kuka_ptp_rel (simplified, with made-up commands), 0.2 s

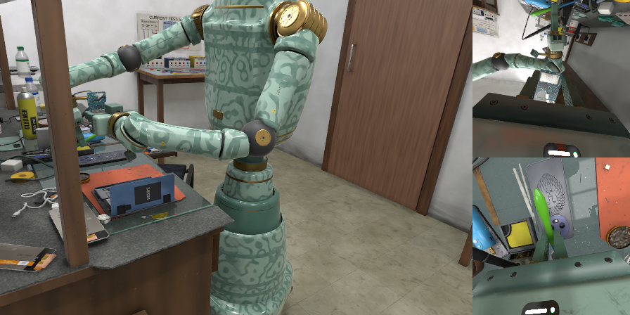R joints 66 26 -68 58 109 -117 66, 523 -242 70, -26 0 -97, -2 100 0, 11. L joints 32 11 -28 81 123 -66 -62, 513 -27 212, 15 -99 0, 99 15 0, 45. Torso joints 347. Base. Camera 737 920 450, -55 -76 -35, -82 57 6

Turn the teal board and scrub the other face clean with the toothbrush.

R: PTP_REL {A1 -0.01, A2 0.02, A3 -0.01, A4 0.06, A5 0.01, A6 -0.01, A7 0.04}
R: GRIP(0.1)
L: GRIP(40.0)
